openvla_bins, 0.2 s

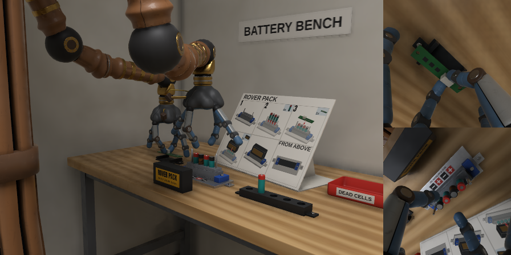R 39 45 1152, 2 99 14, 73 -11 67, 45, tips 0 -32 179, 146 0 157, 0 33 179, -146 0 158. L -98 85 1421, 0 99 14, -73 10 -68, 10, tips 0 13 179, 116 0 177, 0 -16 179, -116 0 177. Base. Camera 1119, 0 -99 -15

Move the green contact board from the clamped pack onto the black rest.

122 140 138 126 128 129 59 128 128 128 128 128 128 128 128 128 128 128 128 128 134 129 128 128 128 0 128 128 128 128 128 128 128 128 128 128 128 128 128 128 128
